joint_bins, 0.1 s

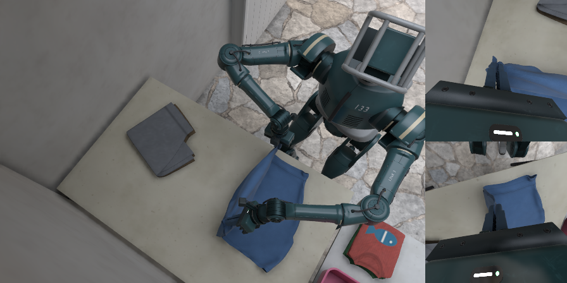R joints 99 39 -109 131 -94 67 -103, 313 -89 159, 1 14 -99, -26 96 13, 3. L joints 89 19 -94 65 -99 41 -26, 690 16 240, 57 -44 -69, -82 -34 -46, 4. Torso joints 436. Base. Camera 835 157 1498, -23 -31 -92, -75 66 -4

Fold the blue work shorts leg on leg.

127 116 129 124 128 133 137 0 127 136 130 132 133 129 123 0 128 128 128 128
